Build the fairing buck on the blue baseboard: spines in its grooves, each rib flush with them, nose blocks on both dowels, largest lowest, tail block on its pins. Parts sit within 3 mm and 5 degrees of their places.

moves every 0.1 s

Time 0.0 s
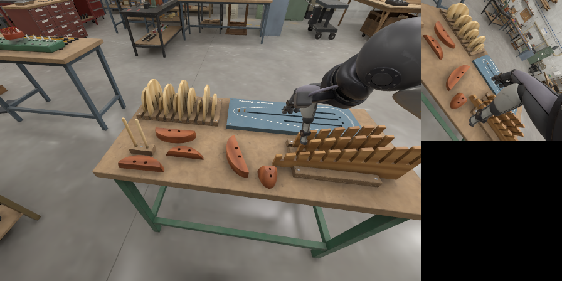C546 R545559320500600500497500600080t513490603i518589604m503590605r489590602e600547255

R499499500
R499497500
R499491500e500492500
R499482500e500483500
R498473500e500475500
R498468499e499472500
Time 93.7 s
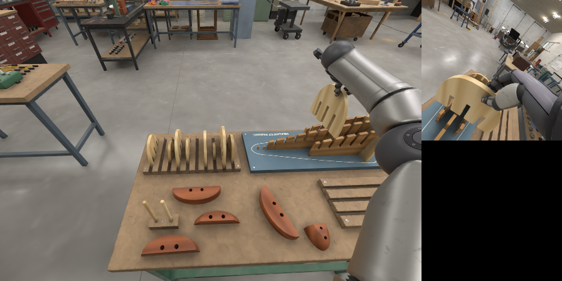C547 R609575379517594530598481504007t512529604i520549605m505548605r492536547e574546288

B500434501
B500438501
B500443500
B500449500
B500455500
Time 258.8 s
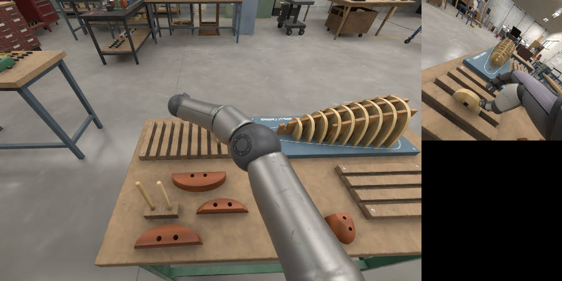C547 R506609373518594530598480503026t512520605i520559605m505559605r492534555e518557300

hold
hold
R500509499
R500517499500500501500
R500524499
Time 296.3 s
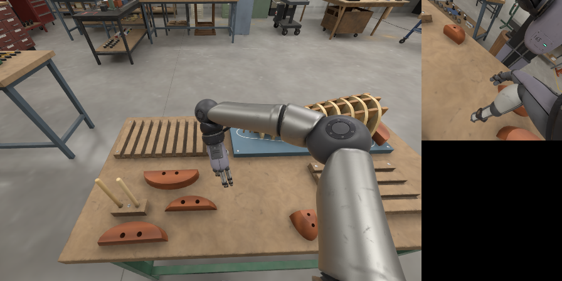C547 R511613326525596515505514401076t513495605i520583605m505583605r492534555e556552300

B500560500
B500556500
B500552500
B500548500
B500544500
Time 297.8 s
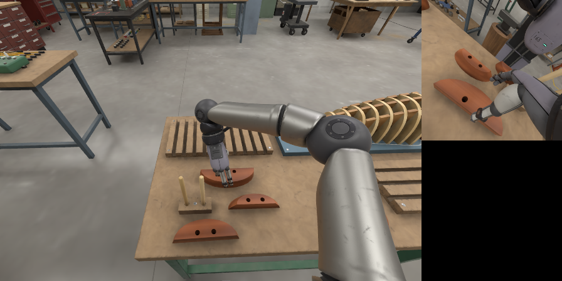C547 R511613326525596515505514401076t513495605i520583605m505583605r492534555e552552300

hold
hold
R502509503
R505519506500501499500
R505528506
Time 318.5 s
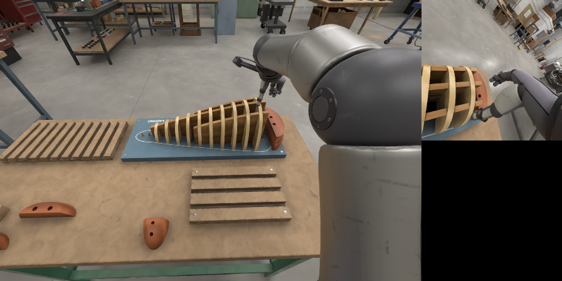C546 R544577373496600503569500572070t512498605i520581606m505581606r492534556e533520280

R474499489496476496500
R472499489498476496500
R468498488499476498500
R466499488499476499500
R465499488499476500500
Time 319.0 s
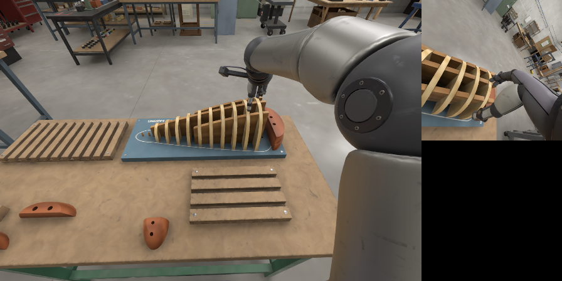C546 R531577368500600500539500592070t512498605i520581606m505581606r492534556e535515275

R464499488500476500500e513495492
R464499488500476500500
R464499488500476501500
R464499488500476501500
R464500488500476500500
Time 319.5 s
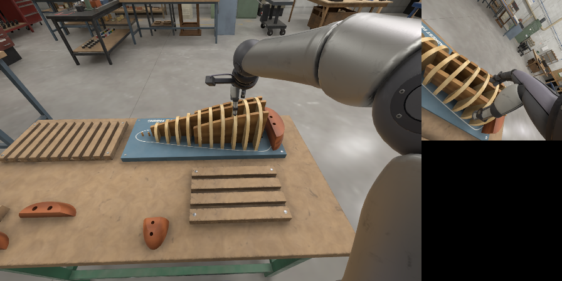C546 R516576363500600500504500600070t512498605i520581606m505581606r492534556e540514272

R464499489500476500500
R464499489500476500500
R464499489500476501500
R464500488500476500500
R464499488500476500500
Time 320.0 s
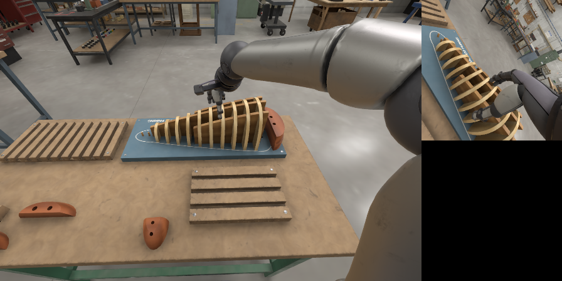C546 R500576359500600500469500595070t512498605i520581606m505581606r492534556e545515273

R464500488500476500500
R464499488500475501500
R464500488500475501500
R465499488500476500500
R466499487500476500500
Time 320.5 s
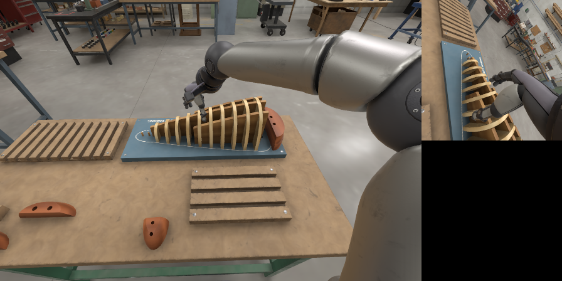C547 R485576354500600500437500577070t512498605i520581606m505581606r492534556e547520279

R470499483500476500500
R475499479500476501500
R480500474500476500500
R483500471500476500500
R484499470500475500500
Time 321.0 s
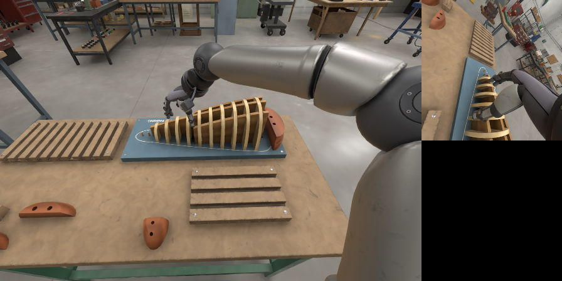C547 R476576344500600500413500550070t512498605i520581606m505581606r492534556e550524283

R484499470499475500500e510512509
R484500470499476500500e507513510
R484500471500476500500
R484500471500476500500
R484499470500476500500
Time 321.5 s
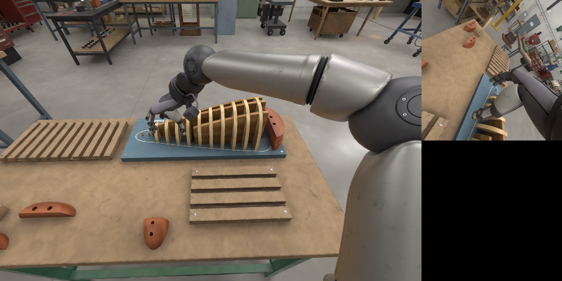C547 R469576332500600500401500515070t512498605i520581606m505581606r492534556e552529287

R485499469499476500500
R485499470500476500500
R484500470500475500500
R484500470500475500500
R484500470499476500500
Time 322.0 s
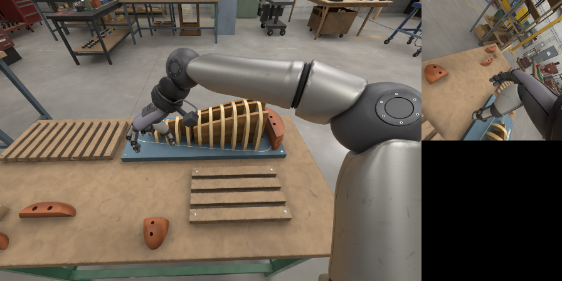C547 R463576319501600500402501479070t512498605i520581606m505581606r492534556e550532290

R484499470499476500500
R484500470500476500500
R485500471500476500500
R487500475500480500500
R490499482500485501500
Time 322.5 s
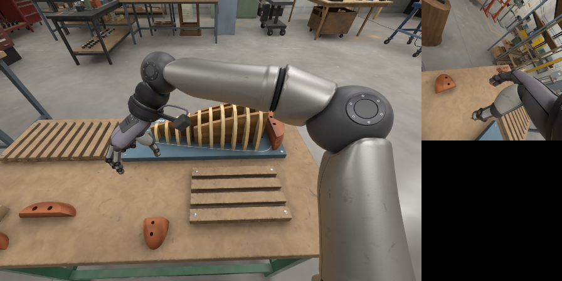C547 R457576307500600500415501448070t512498605i520581606m505581606r492534556e543535293

R494500489500491500500
hold
hold
hold
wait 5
R497500495500496501500
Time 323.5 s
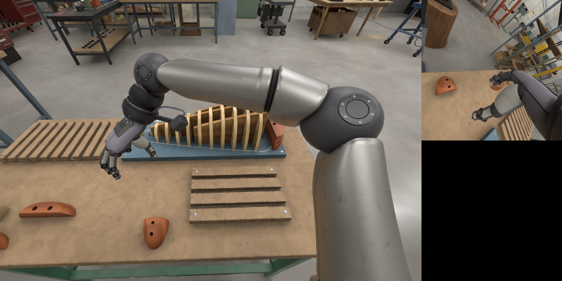C547 R456576305500600500418500443070t512498605i520581606m505581606r492534556e541535294

R494500491500491501500
R490500485502486504500
R488499483503482507500
R486499481504480510500
R486500482504479511500
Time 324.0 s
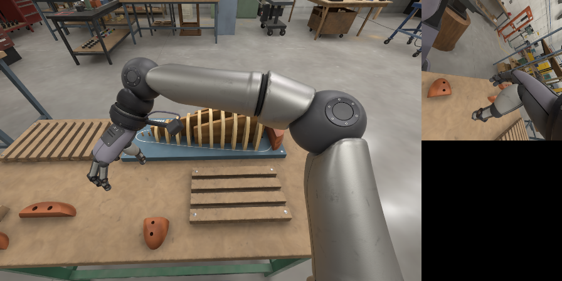C546 R451576299491600503433496425070t512498605i520581606m505581606r492534556e539537295

R486500482504479512500
R486500483504479512500
R486500483504479512500
R486500483504479512500e489515507
R486500483504479512500e488515507
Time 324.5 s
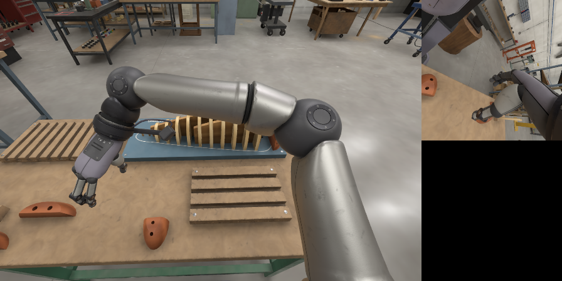C546 R445576292473596503461492408070t512498605i520581606m505581606r492534556e535542298

R485500483504479511500e486514505
R485500484504479511500
R485501484505480511500
R486500484505480512500
R487502484504480511500
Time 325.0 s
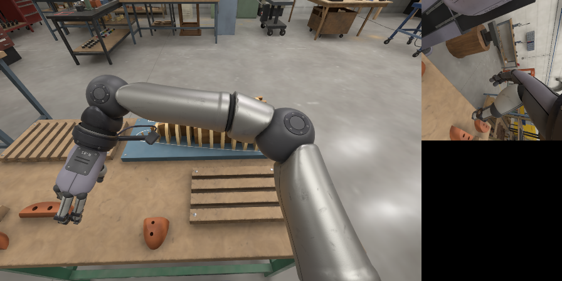C546 R438576285456590498492494400070t512498605i520581606m505581606r492534556e529548299

R489508487503484509500
R492516491502489506500
R496514495
hold
R500502499
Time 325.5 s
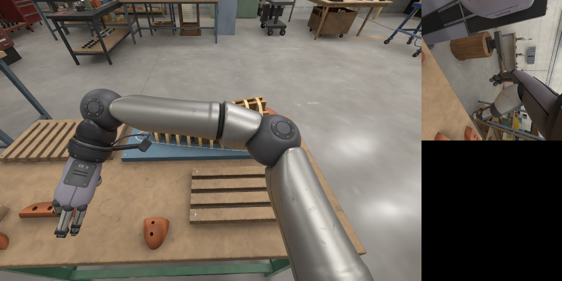C547 R435581282451587494506497400070t512498605i520581606m505581606r492534556e525552300

hold
R500500499500500500500
hold
B500502500
B500509500
B500519500
B500530499
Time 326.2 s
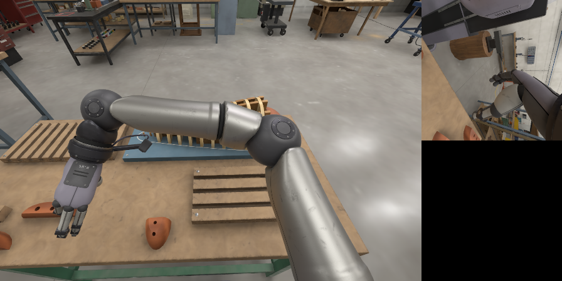C547 R435581282450586494506496400070t512498605i520581606m505581606r492534556e524552300

B500539499
B501547499
B501554500
B501560500
B500564499
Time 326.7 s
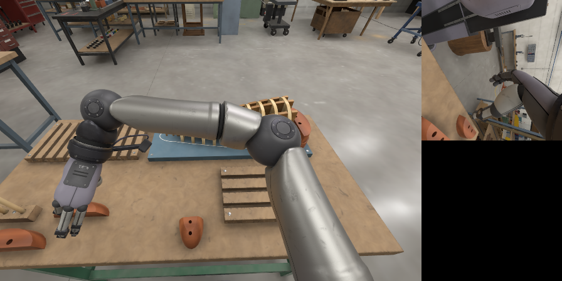C547 R435581282450587494506496400070t512498605i520581606m505581606r492534556e525552300

B500567499
B500569499
B501570499
B501569499
B501565499
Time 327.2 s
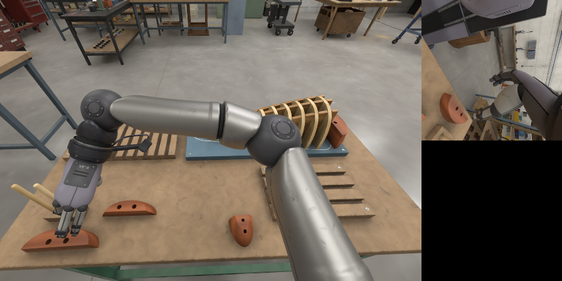C546 R435581282451587494506496400070t512498605i520581606m505581606r492534556e525552300

B500561499
B500555500
B500548500
B501540500
R502499500 B501531499
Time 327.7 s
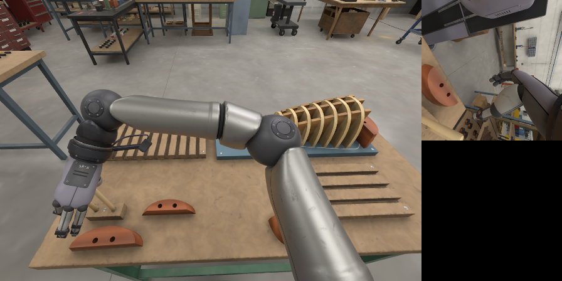C546 R436581282451587494506497400070t512498605i520581606m505581606r492534556e526552300

B500522499
B500511500
hold
hold
hold
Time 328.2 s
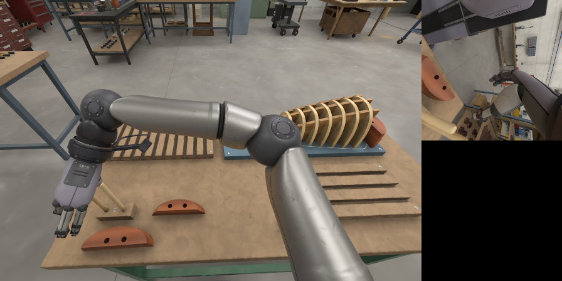C546 R435581282451587494506496400070t512498605i520581606m505581606r492534556e525552300

hold
hold
hold
hold
R500510499
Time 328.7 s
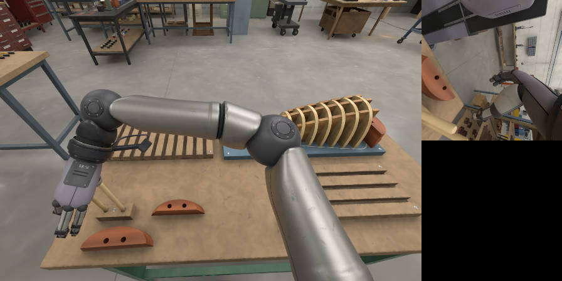C546 R435581282451587494506496400070t512498605i520581606m505581606r492534556e525552300

R500522499
R500533499
R501538499
R501540499500499500500
R501541498
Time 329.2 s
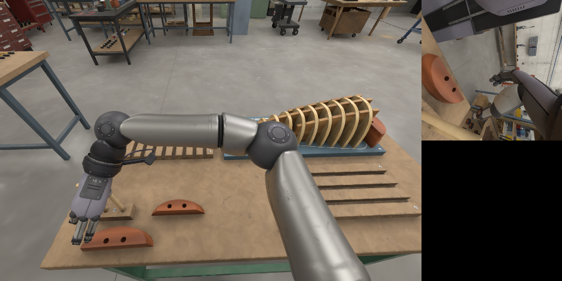C547 R435594282451587494506496400070t512498605i520581606m505581606r492534556e526557302

R501542498
R500541498
R500539499
R500533499
R501522499
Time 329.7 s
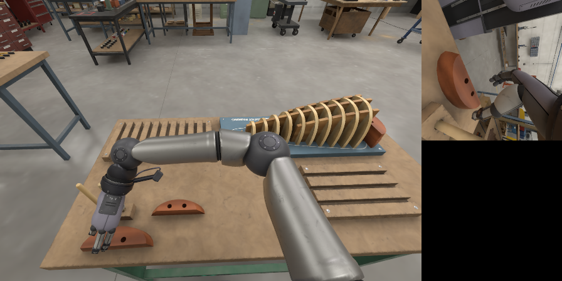C547 R436611282451587493506496400070t512498605i520581606m505581606r492534556e526565303

hold
hold
hold
hold
R499510499
R499520499501499500500e498513500
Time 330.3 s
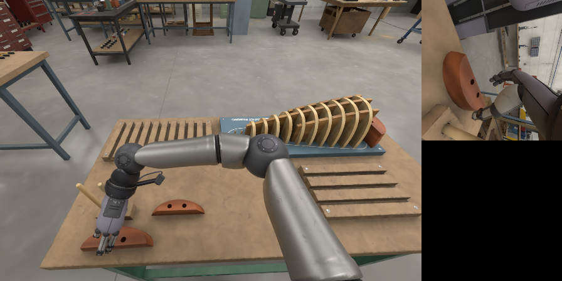C546 R436614282451587494506496400070t512498605i520581606m505581606r492534556e526567303

R499529499
R499530499
R500525500
R500521499
R500513500
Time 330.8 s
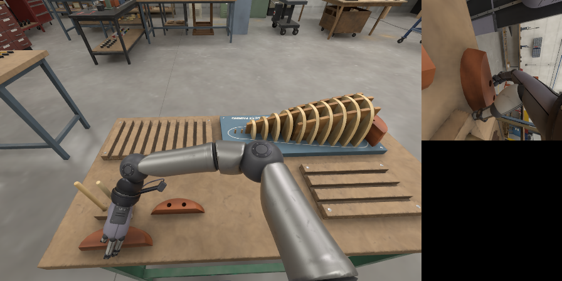C547 R436624281451587494507497400070t512498605i520581606m505581606r492534556e525571303

hold
hold
Rt500504500i500497500m500496500
Rt500505500i500496500
R500499499i500496500m500495500
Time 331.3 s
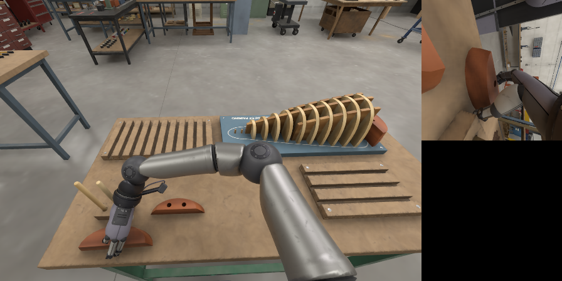C546 R436626282451587494507497400065t512501605i520578606m505578606r492534556e525572303

Rt500504500i500496500m500495500
Rt500504500i500496500m500495500
Rt500504500i500496500m500495500
Rt500504500i500496500m500495500
Rt500504500i500496500m500495500
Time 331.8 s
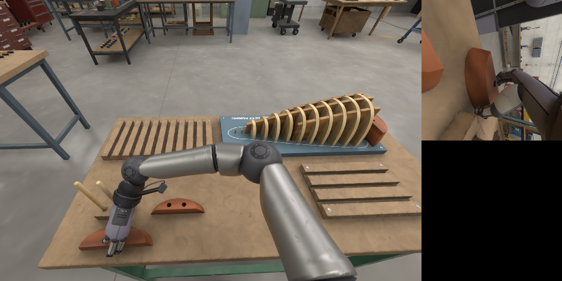C546 R436625281451587494507497400053t512506605i520573606m505571606r492534556e525572303

Rt500504500i500496500m500495500
Rt500499500i500496500m500498500
Ri500495500m500500499
Ri500495500
Rt500504500i500499500m500498500
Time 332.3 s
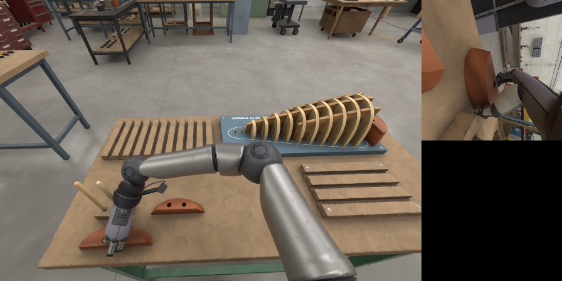C546 R436625281451587494507497400050t512506605i520567606m505569605r492534556e525572303

Rt501512499i500498499m500495499r500500498
Rt501518498i499495499m500492499
Rt502518498i499492499m500492498r500500497
Rt501518498i499490499m500489498
Rr500500498
Rr500500498
